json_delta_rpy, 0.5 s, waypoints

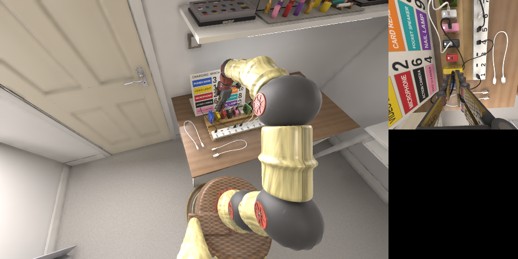R 596 34 162, -1 2 -100, -96 -26 0, 10. Base. Camera 45 192 816, 51 0 -86, 1 -100 0

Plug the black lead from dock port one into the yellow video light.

{"arm": {"position": {"x": 0.0, "y": 1.9, "z": -13.1}, "rotation": {"roll": -0.5, "pitch": -0.2, "yaw": 0.0}, "grip": 0.01}, "base": {"forward": -0.2, "left": 0.6, "turn_left": 0.0}}
